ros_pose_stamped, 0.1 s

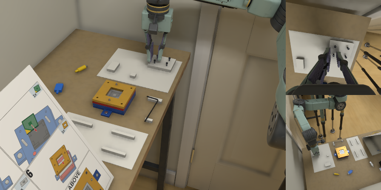R 530 -398 40, 0 0 -100, -100 9 0, 17. Base. Camera 494 461 594, 6 -76 -64, -99 -10 3
pose: {position: {x: 0.5301, y: -0.3978, z: 0.0395}, orientation: {x: -0.675, y: 0.738, z: -0.001, w: 0.000}}
gripper: {position: 0.0169}
base: {forward: 0.0000, left: 0.0000, turn_left: 0.000}

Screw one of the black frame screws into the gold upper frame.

pose: {position: {x: 0.5303, y: -0.3977, z: 0.0342}, orientation: {x: -0.674, y: 0.738, z: -0.001, w: 0.001}}
base: {forward: 0.0000, left: -0.0001, turn_left: 0.000}
